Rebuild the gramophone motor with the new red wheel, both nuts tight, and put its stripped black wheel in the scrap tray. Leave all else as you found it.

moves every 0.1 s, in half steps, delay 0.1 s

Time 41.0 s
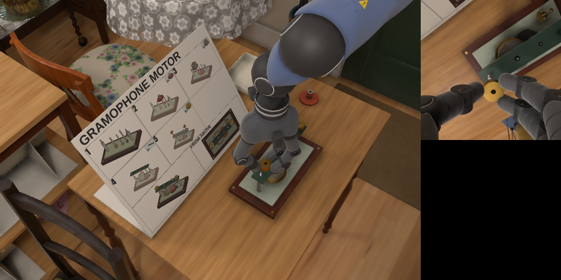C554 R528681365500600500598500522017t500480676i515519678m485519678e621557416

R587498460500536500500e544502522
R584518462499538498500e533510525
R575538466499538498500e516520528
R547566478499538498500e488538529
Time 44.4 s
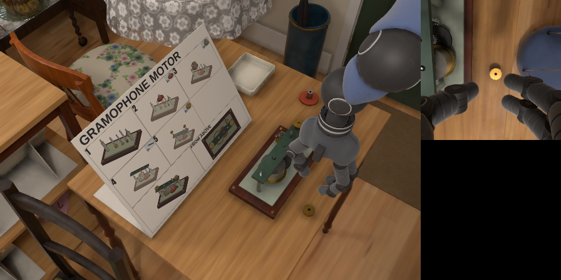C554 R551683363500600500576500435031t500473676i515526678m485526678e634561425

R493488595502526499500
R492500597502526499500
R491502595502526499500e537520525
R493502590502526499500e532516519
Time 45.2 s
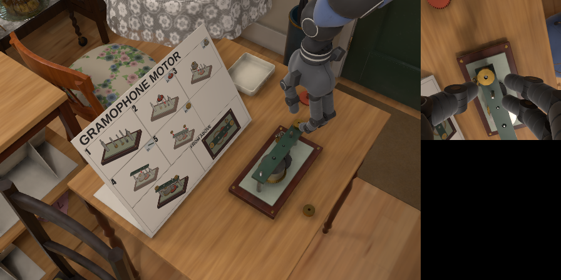C554 R548682400500600499550499414031t500472676i515526678m485526678e649568434

hold
R500498496503500501500
hold
R499502498
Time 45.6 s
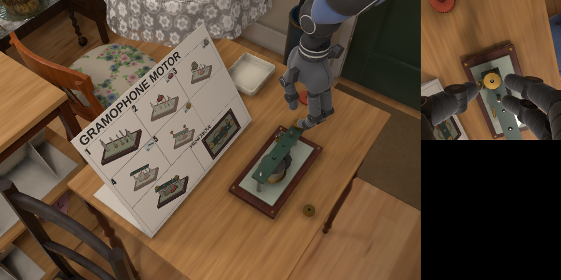C554 R548682401500600500550500413031t500472676i515526678m485526678e649568434

R499520498
R499538498502502499500
R501540497
R500530496
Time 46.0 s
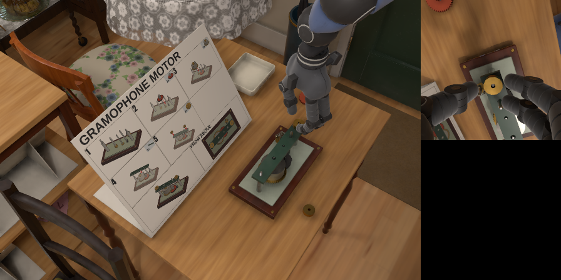C554 R548689401501600501549500413031t500472676i515526678m485526678e646572436

R500514496501500502500
hold
hold
hold
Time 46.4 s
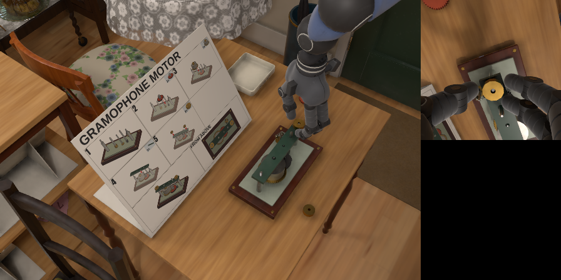C554 R548692401500600501549501413031t500472676i515526678m485526678e646573437

hold
Rt500505500i500495500m500495500
hold
Rm500495500
Rt500505500i500495500m500495500
Ri500495500m500495500
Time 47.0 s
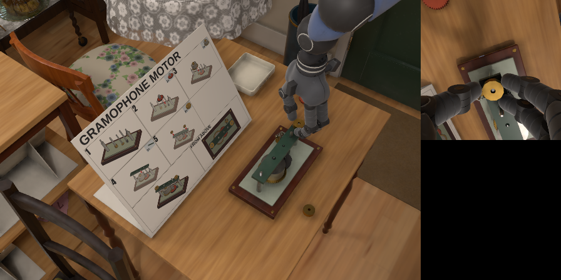C554 R548692401500600501549501413022t500477676i515522678m485521678e646573437

Rt500499500i500499500m500495500
Rt500504499i500497499m500497499
Rt500511496i500492497m500492497
Rt500515494i500490496m500491496
Rt500513495m500491496
R499496498500480500500t500513495i500489496m500490496e501494497
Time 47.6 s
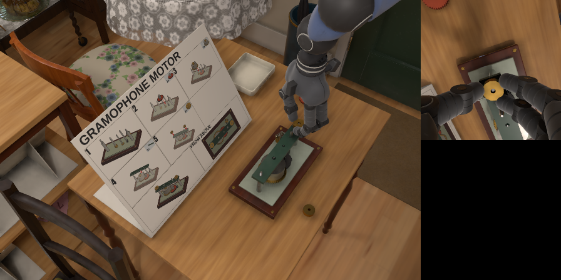C554 R548692401500600501549501413016t500480676i515519678m485518678e646573437

R498496496500444500500
R500496496500420500500t500514495i500488496m500489496e501490491
R500496496500412500500t500516494i500487496m500488496
R500496496500412500500t500518493i500485495m500487495e501488491
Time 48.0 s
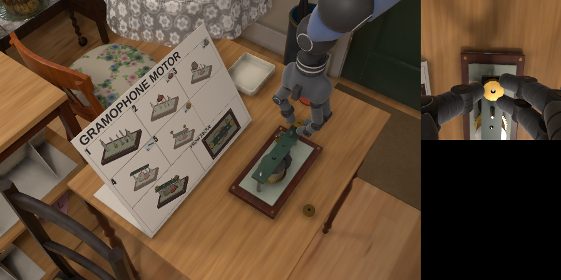C554 R548692400500600500587500451016t500480676i515519678m485517678e646570435

R500496496500412500500t500519492m500486495
R501496497502412499500t500518492
R501496497502412499500e500486489
R501496497500434500500
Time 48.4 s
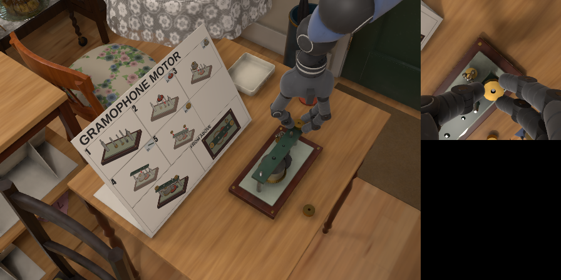C554 R548692400500600501598500517015t500481676i515519678m485517678e645566432

R499496498500470500500
hold
R500496500500500500500
hold
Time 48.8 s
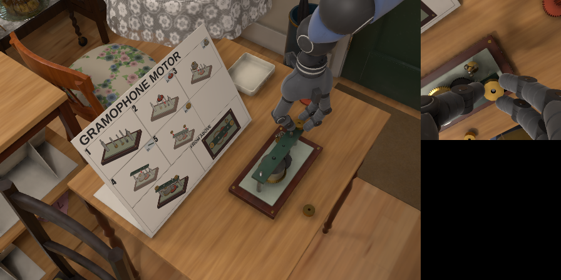C554 R548692400500600500595500531015t500481676i515519678m485517678e645566432

hold
Rt500509497i500492498m500493498
Rt500499500i500499500m500499500
Rt500498500i500501500m500501500
Rt500498500i500503500m500503500
R499498498t500497499i500504499m500504499
Rt500495500i500505500m500507500
Rt500495500i500504500m500507500
